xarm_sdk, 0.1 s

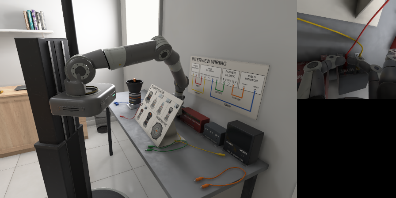R 482 540 39, -15 21 -97, -56 78 26, 2, tips 0 -15 157, 30 122 159, 0 11 160, -30 126 155. Base. Camera 463 -691 579, -14 93 -33, 99 15 1
arm.set_servo_cartesian([481.5, 539.8, 38.7, 164.9, 0.4, -144.3])
arm.set_gripper_position(14)
arm.move_thumb(0.0, -15.3, 157.1)
arm.move_index(30.3, 122.1, 159.3)
arm.move_middle(0.0, 10.5, 159.9)
arm.move_ring(-30.3, 125.9, 155.2)
base.move(0.0, 0.0, 0.0)

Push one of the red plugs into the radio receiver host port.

arm.set_servo_cartesian([490.3, 545.7, 39.5, 165.0, 0.9, -144.2])
arm.set_gripper_position(0)
arm.move_thumb(0.0, 0.4, 147.8)
arm.move_index(30.3, 126.0, 155.5)
arm.move_middle(0.0, -15.4, 141.5)
base.move(0.1, 0.0, 0.0)
